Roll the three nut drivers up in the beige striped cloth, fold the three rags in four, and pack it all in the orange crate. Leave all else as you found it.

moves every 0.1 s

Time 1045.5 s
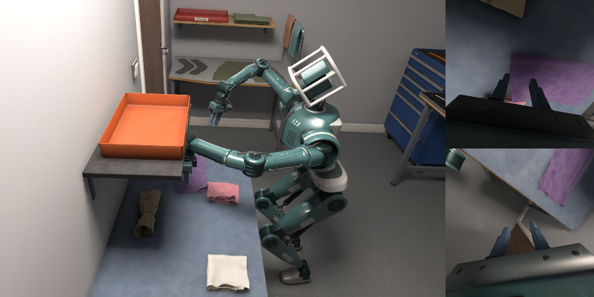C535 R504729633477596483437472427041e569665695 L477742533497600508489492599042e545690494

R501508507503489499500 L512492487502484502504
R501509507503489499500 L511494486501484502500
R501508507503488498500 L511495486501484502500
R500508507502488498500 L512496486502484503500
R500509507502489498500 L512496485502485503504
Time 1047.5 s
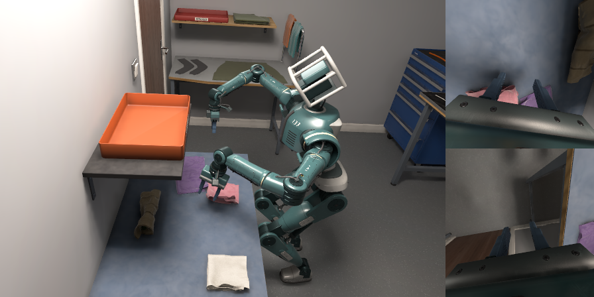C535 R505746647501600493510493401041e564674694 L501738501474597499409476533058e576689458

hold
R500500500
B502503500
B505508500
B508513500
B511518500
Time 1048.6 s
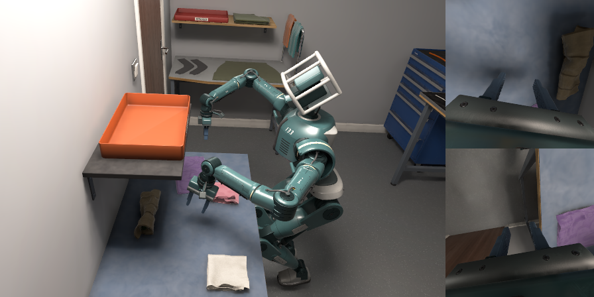C535 R494746627501600493509493401041e553674676 L488738481474597499409476533058e565689439

B522535499
B522536500
B521535500
B520533499
B519530499
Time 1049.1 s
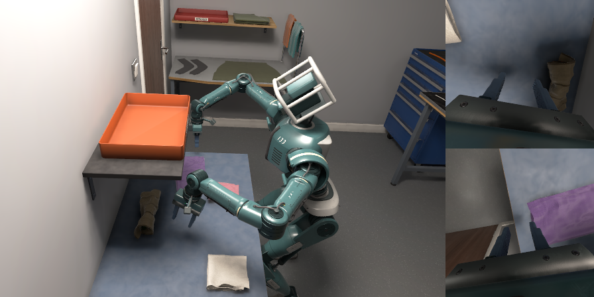C535 R482746608501600493509493401041e542674656 L477738462474597500409476534058e553689420

B517527500
B514524500
B512520500
B509515500
B506509500
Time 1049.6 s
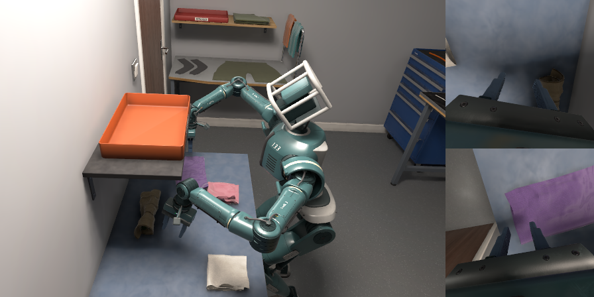C535 R475746596501600493509493401041e535674644 L470738450474597500409476534058e545689407

B502504500
hold
hold
hold
hold
R499508500
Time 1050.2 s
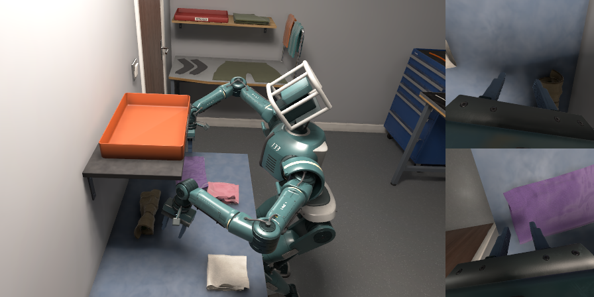C535 R475746596501600493509493401041e534674643 L470738450474597500409476534058e545689406

R499517500
R499520500
R498520500
R498520500
R499518500500499500500
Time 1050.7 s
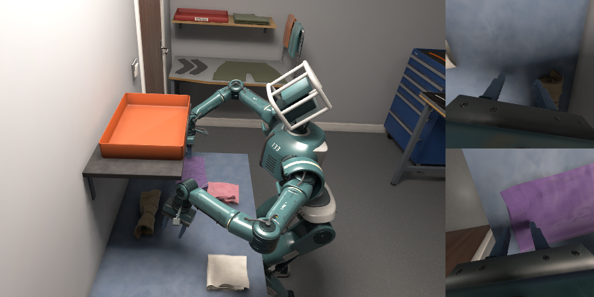C535 R475757596501600493509493401041e532678642 L470738450474597499409476534058e545689406

R500510500
R500503500
hold
hold
R500500499
R500501499
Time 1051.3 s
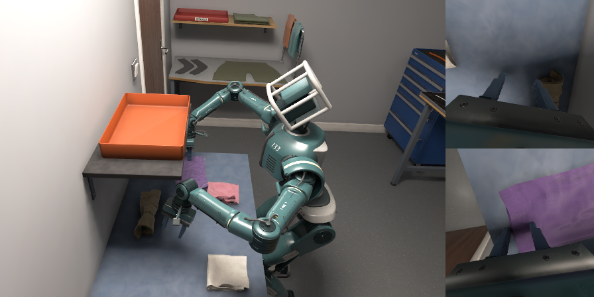C535 R474759596501600493510493401041e531679641 L470738450474597500409476534058e545689406

R500502500
R500502500
R500502500
R500502500
R500503500
hold
R500502500
R500502500499500500500
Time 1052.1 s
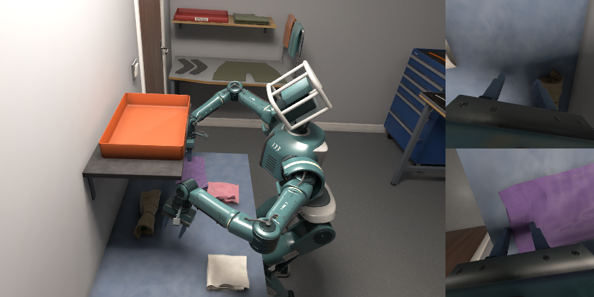C535 R475760596501600493510493401041e531679641 L470738450474597500409476534058e545689406

R500502499499500500495
R500502498499500500500
R500502497498500500493
R500501495
R501501495498500500494
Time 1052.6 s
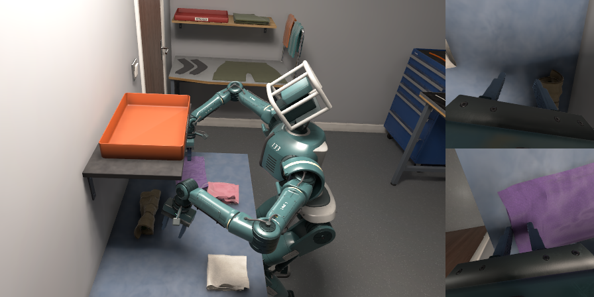C535 R474760595501600492510492401032e531680641 L470738450474597499409476534058e545689406

R501502496498500500500
R501501497497500500493
R501502496497500499495
R500502497498500499497
R500502497497500500500
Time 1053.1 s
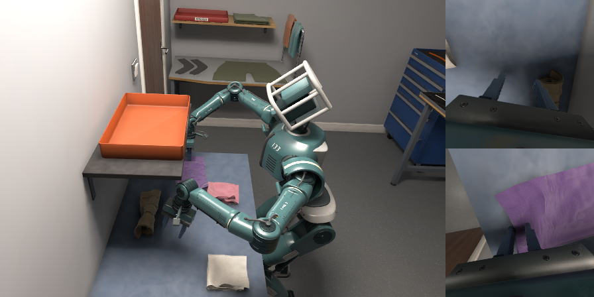C535 R475760594501599489510489401020e531680642 L470738450474597500409476534058e545689406

R501502496496500500490
R501502496496500500500
R500501497496500499494
R500501496495500499494
R500501497496500500500
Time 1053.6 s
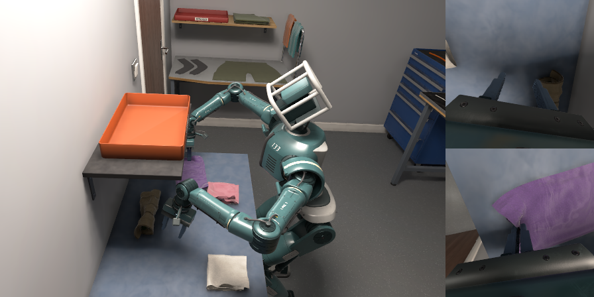C535 R475760592502598482510482402005e532682643 L470738450474597500409476534058e545689406

hold
hold
R501502499500500500490
hold
hold
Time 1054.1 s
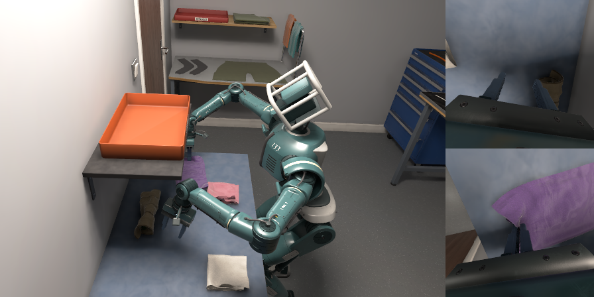C535 R475760592501598480510480402005e532682643 L470738450474597499409476534058e545689406

R501495498503500501500
R501489496507500502500
R500484497509499503500
R500484498509499503500
R500485498509500503500
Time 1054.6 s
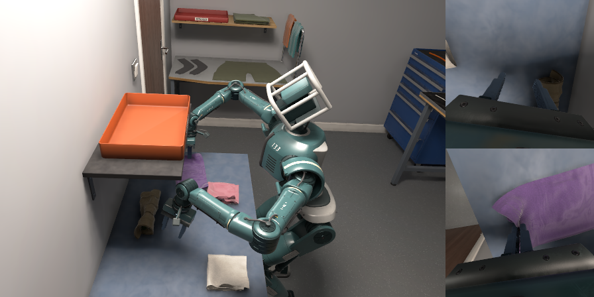C535 R475754590498600492511492401004e531677641 L470738450474597499409476534058e545689406

R500485497509500503500
R501486494509499503500
R502487491510499504500
R502488490511500504500
R501488490511500504500
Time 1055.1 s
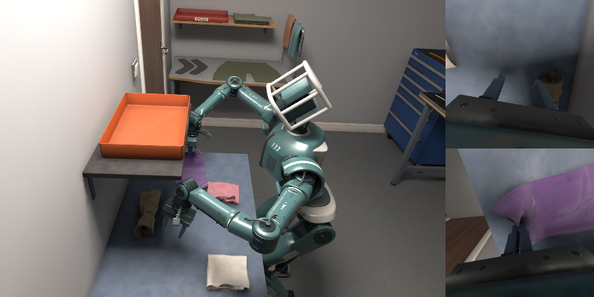C535 R476747587491599511512512401004e528670635 L470738450474597499409476534058e545689406

R501487490511499504500
R502487491511499504500e493483480
R502487491510499504500
R501488490510500503500
R502490486510500502500
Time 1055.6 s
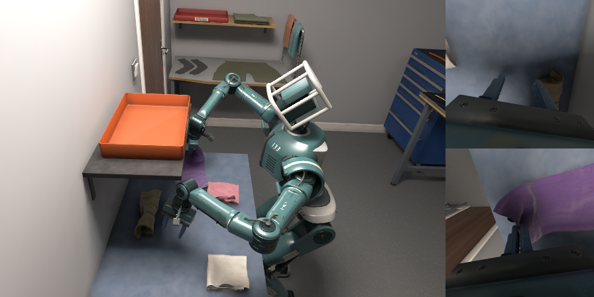C535 R476739581483594530511532406004e524662624 L470738450474597499409476534058e545689406

R502493483509499502500
R502494482508499501500
R503494483507500501500
R503494483507500501500
R502494482508499501500
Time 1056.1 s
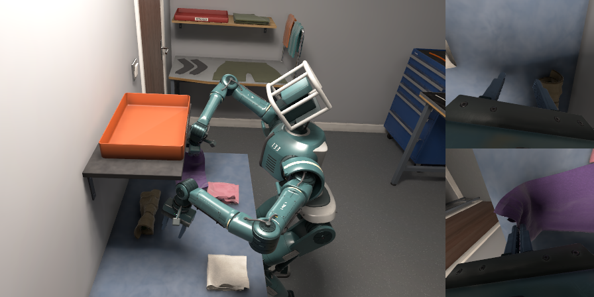C535 R477736573481588543511545412004e519658610 L470738450474597499409476534058e545689406

R502494482508499501500
R503494484508500501500
R502496491
hold
R500500500
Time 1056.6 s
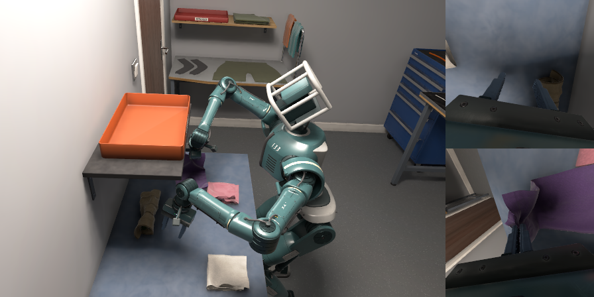C535 R478733565479582553511556418004e517657600 L470738450474597499409476534058e545689406

hold
hold
hold
hold
hold
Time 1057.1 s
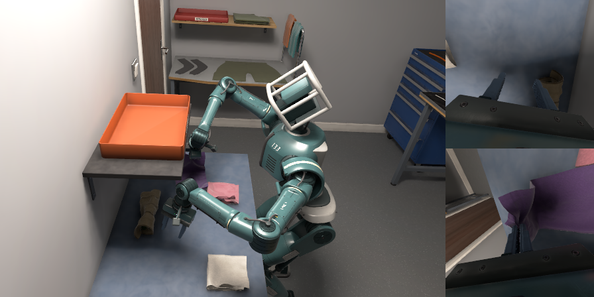C535 R478733565479583553511555417004e517657600 L470738450474597500409476534058e545689406

hold
hold
hold
hold
R501503493502500500500
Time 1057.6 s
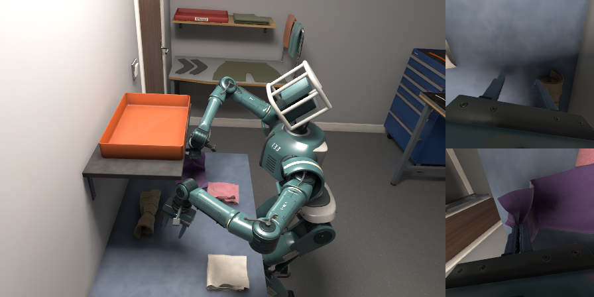C535 R478733565479583553511555417004e517657600 L470738450474597499409476534058e545689406

R502506485503501499500
R502507482503501498500
R502506482503501498500e496505477
R502506482503501498500e497504476
R502506482503501498500
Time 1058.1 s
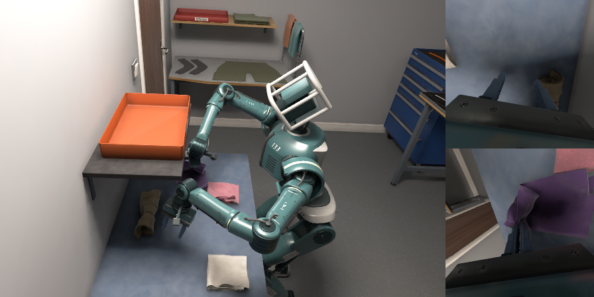C535 R480737555484580558511560421004e514660588 L470738450474597499409476534058e545689406

R502506483503501498500
R503507484502501498500
R502510486501502498500
R501513489501502498500
R501514491500502498500
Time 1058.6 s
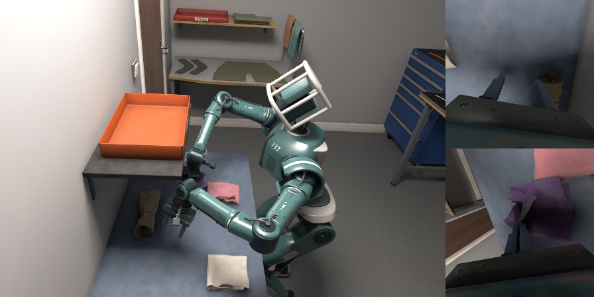C535 R481742547489578561511562422004e512666578 L470738450474597499409476534058e545689406

R501513491500502497500
R501514491500502497500
R501514491500502497500
R501514491500502497500
R501514491500502498500
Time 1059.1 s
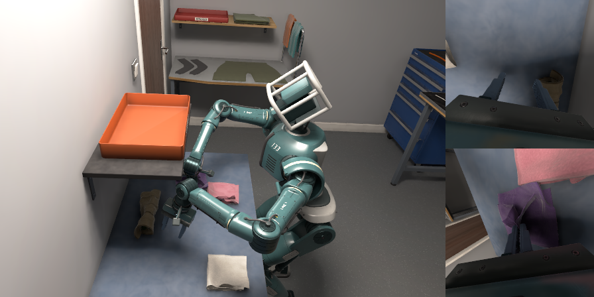C535 R481750542496579561511561422004e511674572 L470738450474597499409476534058e545689406

R501514490500502498500
R501513491500502497500
R501508495
hold
hold
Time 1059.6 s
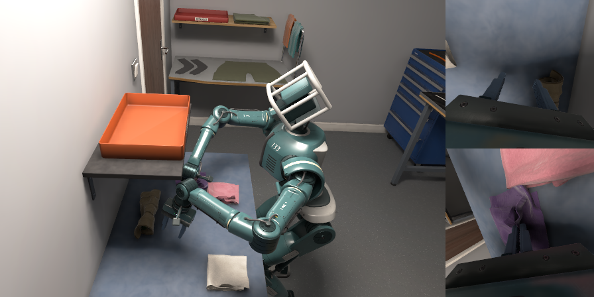C535 R482755539500579561512561421004e511679568 L470738450474597499409476534058e545689406

R500498496502500500500
R501496492504500500500
R502495490505500500500
R501496491504500500500
R501499492503500500500
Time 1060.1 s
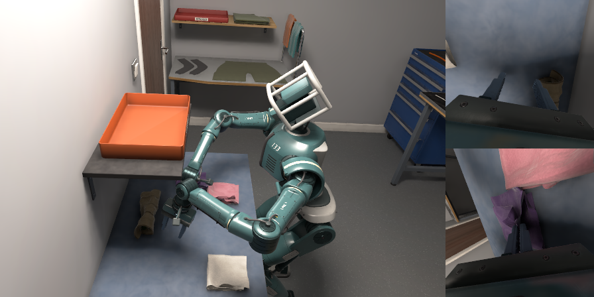C535 R482753535500575566511566426004e512681561 L470738450474597499409476534058e545689406

R501502493
R501504494
R501504494
hold
hold
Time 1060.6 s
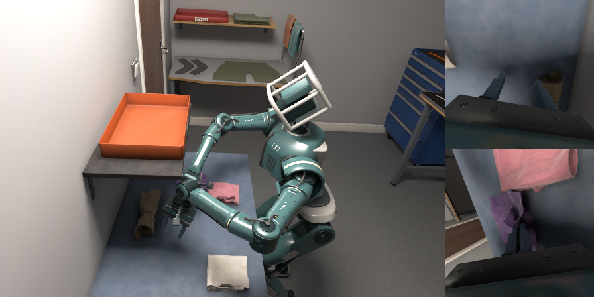C535 R483754532500574567511566426004e513683557 L470738450474597499409476534058e545689406

hold
hold
R500500500500500500518
hold
hold
hold
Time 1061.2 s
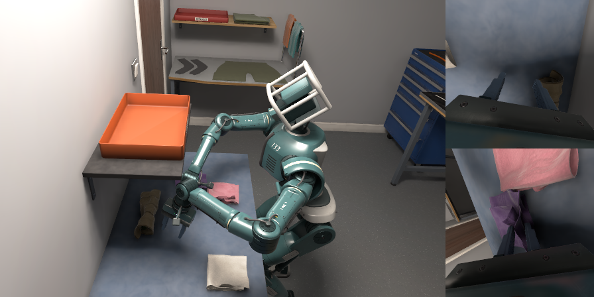C535 R483754532500574567511566426022e513683558 L470738450474597500409476534058e545689406

R500500497
R501500491
R502499487
R502499487
R501498487
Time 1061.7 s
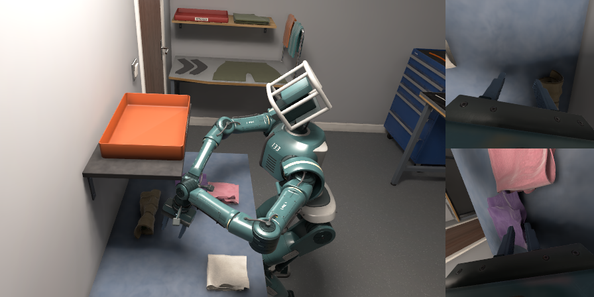C535 R483754527500574567511566426022e515685553 L470738450474597499409476534058e545689406

R501497486e504511492
R501496487e502516497
R501495488e501520498
R500490493497500501504e496510508
R499484500491499502500e489489524
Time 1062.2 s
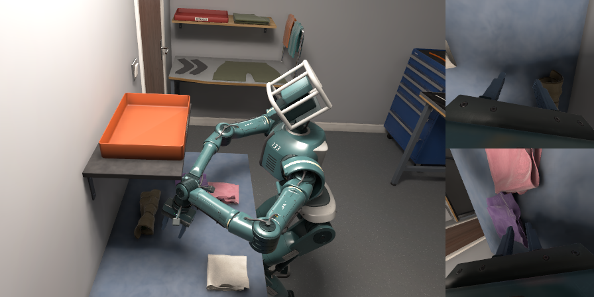C535 R484750521499577564511563424026e515692552 L470738450474597500409476534058e545689406

R497482507487498503504e486474536
R497484513485498503500e487469543
R498487517485499503504e490472547
R498491520486499503500
R497494520486499502503
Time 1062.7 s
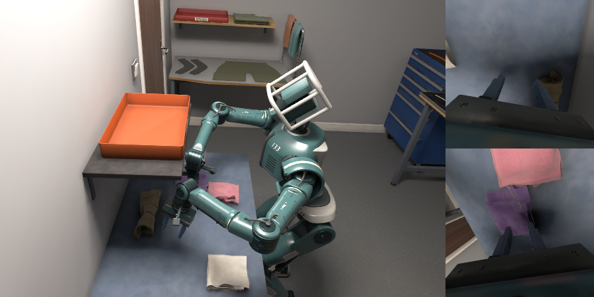C535 R482742530492591540510541409036e509678575 L470738450474597500409476534058e545689406

R497495521485498502500
R497495521485498503504
R496496521486499503500
R497498516490499502500
R499499508495499501500
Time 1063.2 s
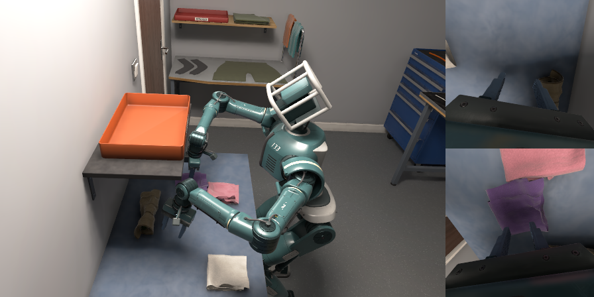C535 R480740540486598517511519402040e510677601 L470738450474597500409476534058e545689406

hold
hold
hold
hold
R500503507497500498500 L486502511501496499509
R500506515494499496500 L473503522502492498516
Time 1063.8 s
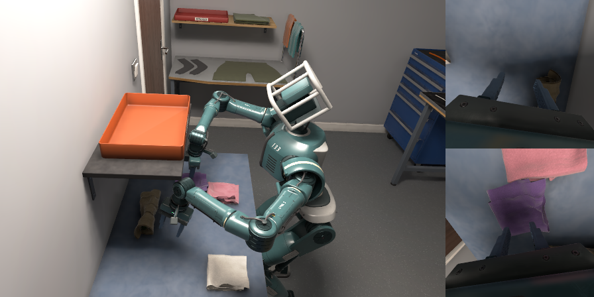C535 R481741541487598515512516402040e510677604 L468738452475597500408476531061e542689408

R499508518492498495500 L469504528501491497500
R499507517492498496500 L470504528501491497511
R499508516493498496500 L471504528502491497500
R499509517493498496500 L472504530502491498507
R500508516493499495500 L474504531502491498500
